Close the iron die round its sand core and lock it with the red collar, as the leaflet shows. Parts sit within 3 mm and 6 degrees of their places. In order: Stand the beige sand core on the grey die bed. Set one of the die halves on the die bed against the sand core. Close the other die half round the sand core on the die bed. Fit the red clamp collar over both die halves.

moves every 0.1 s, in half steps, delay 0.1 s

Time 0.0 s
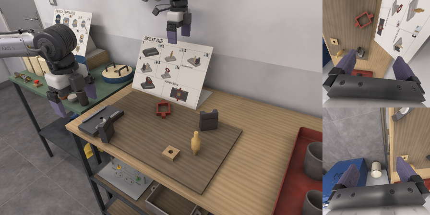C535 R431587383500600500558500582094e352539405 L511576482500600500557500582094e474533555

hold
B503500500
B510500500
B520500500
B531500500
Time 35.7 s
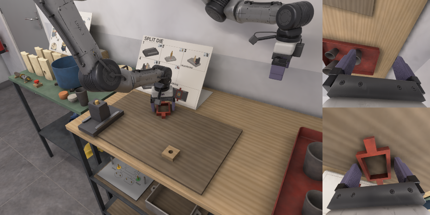C535 R489655469500600499400500499084e444576409 L592590425500600500557500582094e554548498

R500504500
hold
hold
hold
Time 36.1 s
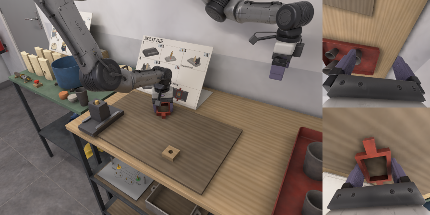C535 R489655469500600500400500499066e444576409 L592590425500600500557500582094e554548498

hold
hold
R493482499500496500500
R481464496500492500500
R459442491500484497500
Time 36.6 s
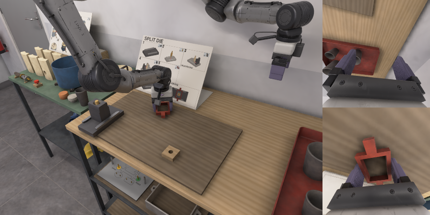C535 R488652468500600500400500496065e443576406 L592590425500600500557500582094e554548498

R433430484498474496500
R410430479497466497500e464498428
R399436477497462497500e467496430
R394442475496460499500
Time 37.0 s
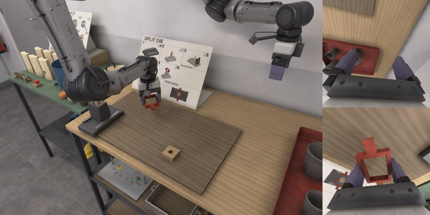C535 R471638464503600498403503474065e435576392 L592590425500600500557500582094e554548498

R389448475496458499500
R389454475494456497500
R389458475494456497500
R387462474494456497500
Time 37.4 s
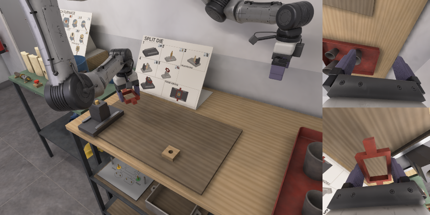C535 R447628459506600496416503445065e428575381 L592590425500600500557500582094e554548498

R385466474494456497500
R389474475494458497500
R399484477494462500500e444492478
R427498484494470500500e432494485
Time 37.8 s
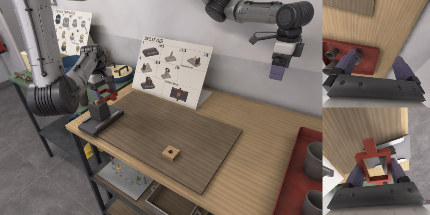C535 R425622453509599494437502423065e419573374 L592590425500600500557500582094e554548498

R452508490497482500500e440494494
R479508496500492500500e467496497
R494504497500498500500
hold
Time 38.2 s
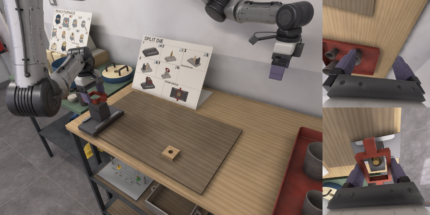C535 R418624452510599494444501417065e411572373 L592591425500600500557500582094e554548498

hold
R501514501
R504530501
R506524500
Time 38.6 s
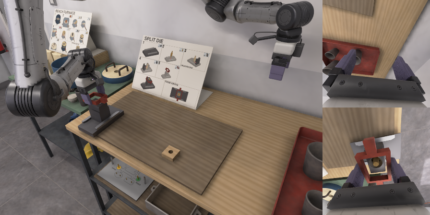C535 R418627452510599494444501417065e411572374 L592591425500600500557500582094e554548498

R504510498500500503500
R503506497505500510500
R501510499509500514500
R501516499509500511500
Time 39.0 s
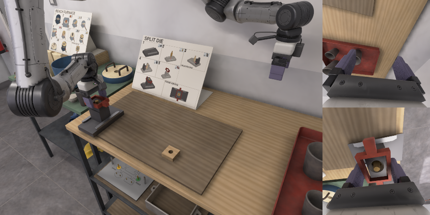C535 R419630452504600497444500417065e412572372 L592590425500600500557500582094e554548498

R500522500506500505500
R500522500
R500520500500500500515
hold
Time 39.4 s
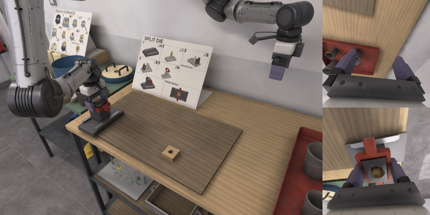C535 R419635452501600500444501417066e413572372 L592590425500600500557500582094e554548498

hold
hold
hold
hold
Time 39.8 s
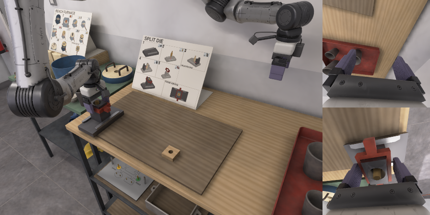C535 R419635452502600499444500417080e413572372 L592591425500600500557500582094e554548498

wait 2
R500480500
R500456500
R503424503
R507398504
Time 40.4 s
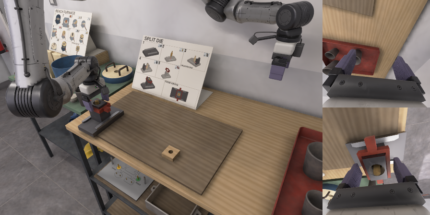C535 R419629452502600500444500417080e412571371 L592591425500600500557500582094e554548498

R513386507
R516390507e516508515
R514416508e519510521
R513446507
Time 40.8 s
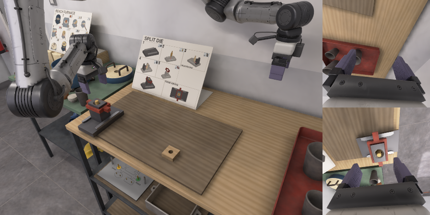C535 R422606453502600500444501417080e415572373 L592591425500600500557500582094e554548498

R507474504
hold
hold
hold
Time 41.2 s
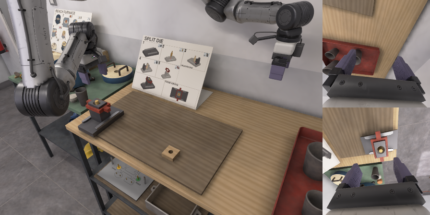C535 R423601454502600499444500417080e415573375 L592590425500600500557500582094e554548498

hold
hold
hold
hold
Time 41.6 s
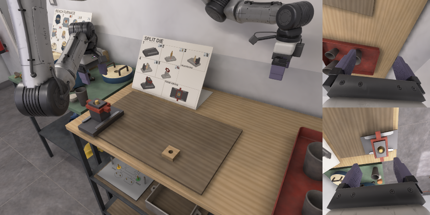C535 R423601454502600499444500417080e415573375 L592590425500600500557500582094e554548498

hold
hold
hold
hold
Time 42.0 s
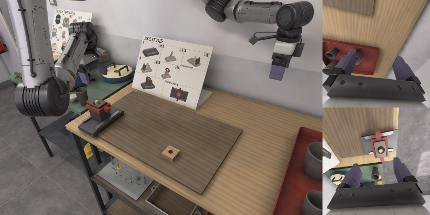C535 R423601454502600499444500417080e415573375 L592590425500600500557500582094e554548498

done
